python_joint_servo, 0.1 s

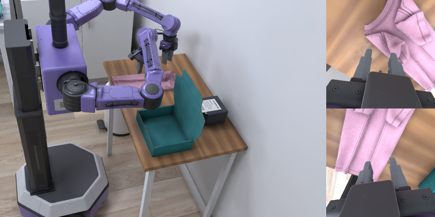R joints 89 17 102 98 -43 -127 92, 435 14 106, 0 0 -100, 56 -83 0, 36. L joints 115 21 61 72 -32 -92 12, 597 108 100, 2 -6 -100, -84 -54 2, 36. Torso joints 606. Base. Camera -65 -1279 1151, 33 66 -67, 93 -33 13
right.servo_j([1.560, 0.304, 1.785, 1.718, -0.757, -2.224, 1.614])
right.gripper.move(0.036)
left.servo_j([2.013, 0.368, 1.067, 1.253, -0.555, -1.613, 0.207])
left.gripper.move(0.036)
torso.move(0.606)
base.move(0.000, 0.000, 0.000)

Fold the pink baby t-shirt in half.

right.servo_j([1.502, 0.283, 1.836, 1.630, -0.791, -2.289, 1.411])
left.servo_j([1.951, 0.381, 1.114, 1.211, -0.595, -1.619, -0.012])
